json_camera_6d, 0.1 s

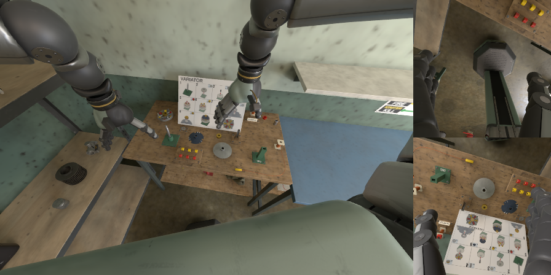R 110 -70 480, 0 60 80, -98 14 -11, 126, tips 0 -75 145, 23 74 147, 0 74 147, -23 74 147. L -254 3 465, 0 61 80, 98 -14 11, 126, tips 0 76 145, 23 -74 147, 0 -74 147, -23 -74 147. Base. Head -10 53. Camera 1516, 0 -60 -80
{"right": {"position": [0.110, -0.070, 0.480], "rotation": [0.175, 0.784, -0.596, -0.985, 0.139, -0.106], "gripper": 0.126, "thumb": [0.000, -0.075, 0.145], "index": [0.023, 0.074, 0.147], "middle": [0.000, 0.074, 0.147], "ring": [-0.023, 0.074, 0.147]}, "left": {"position": [-0.254, 0.003, 0.465], "rotation": [-0.176, -0.784, 0.596, 0.984, -0.140, 0.106], "gripper": 0.126, "thumb": [0.000, 0.076, 0.145], "index": [0.023, -0.074, 0.147], "middle": [0.000, -0.074, 0.147], "ring": [-0.023, -0.074, 0.147]}, "base": [0.000, 0.000, 0.000], "head": [-0.176, 0.919]}

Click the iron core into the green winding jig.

{"right": {"position": [0.110, -0.070, 0.480], "rotation": [0.175, 0.784, -0.595, -0.985, 0.139, -0.106], "gripper": 0.126, "thumb": [0.000, -0.075, 0.145], "index": [0.023, 0.074, 0.147], "middle": [0.000, 0.074, 0.147], "ring": [-0.023, 0.074, 0.147]}, "left": {"position": [-0.254, 0.003, 0.465], "rotation": [-0.176, -0.784, 0.596, 0.984, -0.139, 0.108], "gripper": 0.126, "thumb": [0.000, 0.076, 0.145], "index": [0.023, -0.074, 0.147], "middle": [0.000, -0.074, 0.147], "ring": [-0.023, -0.074, 0.147]}, "base": [0.012, 0.036, 0.027], "head": [-0.176, 0.919]}
